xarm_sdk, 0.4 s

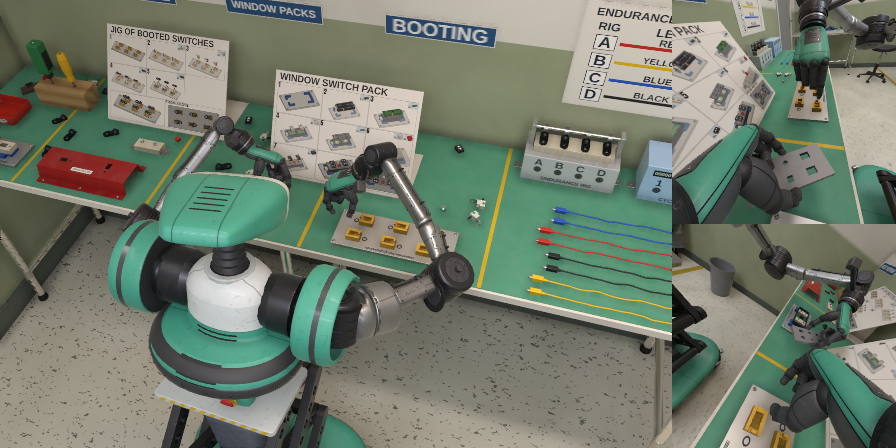R 483 -76 100, -10 -3 -99, -1 100 -3, 17, tips 15 24 125, 15 69 126, 7 44 74, -10 40 66, -21 39 60. L 527 129 74, -42 -26 -87, -52 85 0, 32, tips 15 -13 124, 16 -76 125, 6 -44 69, -10 -40 62, -21 -40 56. Base. Camera -560 -522 1338, 61 27 -75, 34 -94 -6
right.set_servo_cartesian([483.2, -76.4, 99.9, -178.0, -5.7, -179.9])
right.set_gripper_position(152)
right.move_thumb(14.7, 24.3, 124.5)
right.move_index(15.0, 69.2, 125.9)
right.move_middle(6.6, 43.6, 74.4)
right.move_ring(-9.9, 40.1, 66.4)
right.move_little(-21.5, 38.8, 59.9)
left.set_servo_cartesian([526.8, 129.2, 73.8, -179.8, -30.0, -148.5])
left.set_gripper_position(283)
left.move_thumb(15.4, -13.0, 124.4)
left.move_index(15.6, -76.3, 125.3)
left.move_middle(6.2, -43.6, 69.2)
left.move_ring(-9.6, -40.1, 61.7)
left.move_little(-20.8, -39.7, 56.0)
base.move(0.0, 0.0, 0.0)

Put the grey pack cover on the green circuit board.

right.set_servo_cartesian([483.2, -76.4, 99.8, -178.0, -5.7, -179.9])
right.move_thumb(14.6, 24.3, 124.8)
right.move_index(14.9, 69.6, 125.9)
right.move_middle(6.5, 43.6, 74.5)
right.move_little(-21.3, 38.8, 60.0)
left.set_servo_cartesian([519.7, 163.9, 89.8, -179.8, -30.1, -131.1])
left.set_gripper_position(154)
left.move_thumb(17.0, -32.7, 121.4)
left.move_index(17.5, -56.6, 121.3)
left.move_middle(6.2, -43.6, 66.2)
left.move_ring(-9.5, -40.0, 57.7)
left.move_little(-20.7, -39.5, 53.0)
